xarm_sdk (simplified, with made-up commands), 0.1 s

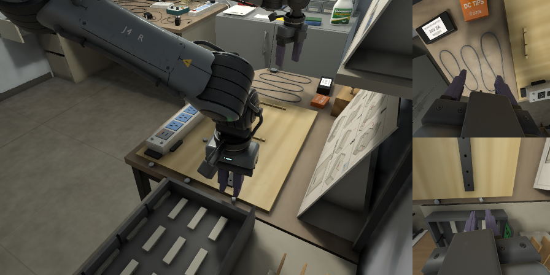R 448 -255 74, -1 1 -100, 99 15 -1, 20. L 375 340 122, 0 0 -100, -50 -87 0, 66. Base. Camera 616 -615 531, -41 66 -63, 86 51 -3
right.set_servo_cartesian([448.0, -254.7, 73.7, -179.6, -0.9, 98.4])
right.set_gripper_position(185)
left.set_servo_cartesian([374.8, 339.7, 122.2, 179.9, 0.0, -29.7])
left.set_gripper_position(599)
base.move(0.0, 0.0, 0.0)

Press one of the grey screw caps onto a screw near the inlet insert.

right.set_servo_cartesian([450.9, -248.6, 51.7, -180.0, -0.3, 102.4])
left.set_servo_cartesian([374.5, 339.2, 121.9, 179.8, 0.0, -29.7])
base.move(0.0, -0.1, 0.0)
